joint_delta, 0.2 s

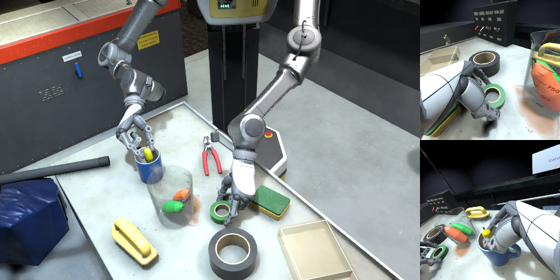R joints 8 43 -23 113 -1 -50 116, 666 -333 105, 62 52 -59, 66 -75 3, 10, tips 16 32 133, 17 68 135, 7 48 68, -11 46 60. L joints 70 4 -84 41 37 -35 102, 833 -125 21, 11 -45 -88, -98 -22 -1, 43, tips 12 -9 134, 17 -88 135, 7 -48 67, -11 -46 60. Torso joints 713. Camera 1418 -155 796, -75 1 -66, 5 100 -5

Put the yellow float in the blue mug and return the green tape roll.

R501501500501500498500508t499493500i500508500m500498504r500498505 L501502500502500499499501t500501500i500499500m500500501r500500500
